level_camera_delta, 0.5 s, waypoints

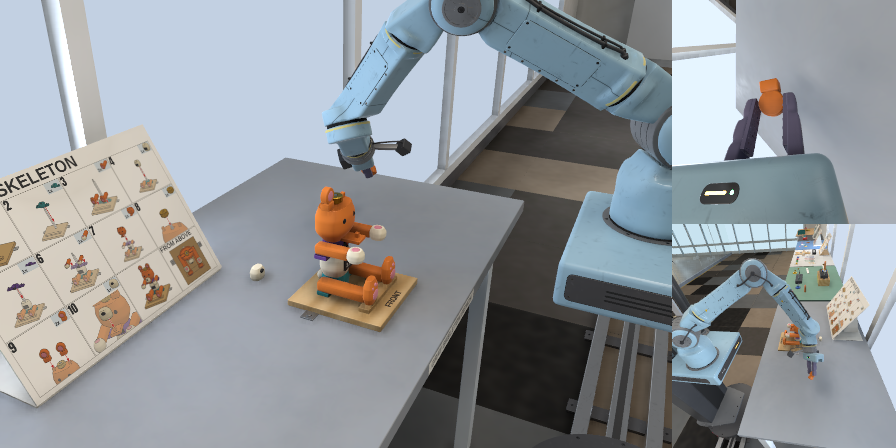R 67 487 1247, 24 74 63, 18 60 -78, 26. Camera 599, 0 44 90, 100 0 0

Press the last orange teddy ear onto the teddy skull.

R486457439505589549491
